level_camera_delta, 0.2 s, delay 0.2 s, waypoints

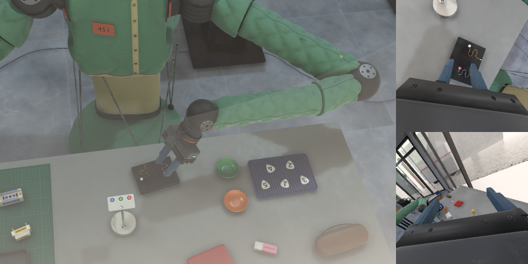R -466 1005 486, 94 7 -33, -34 23 -91, 110. L -1 1354 792, -46 84 -28, -52 0 85, 38. Camera 1411, 6 83 56, 100 -7 0

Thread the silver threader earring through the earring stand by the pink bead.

R500500500500500500500 L500526500500500500481
